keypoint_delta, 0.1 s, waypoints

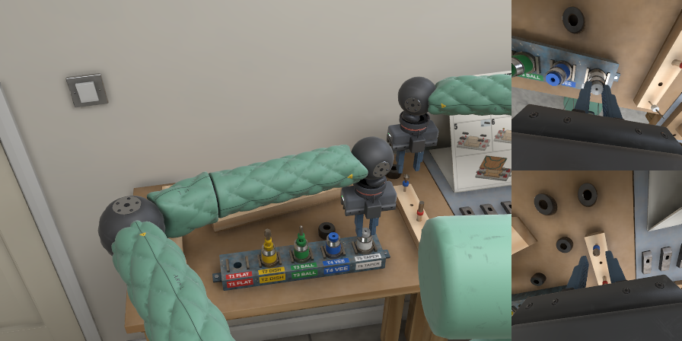R 324 928 1129, 0 100 0, 99 0 13, 33. L 189 944 930, 0 100 1, 99 0 12, 20. Base. Camera 1041, -4 63 78, 100 7 0

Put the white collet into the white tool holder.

R500500501500500498500500498 L499499500519500502483501498 B500500500
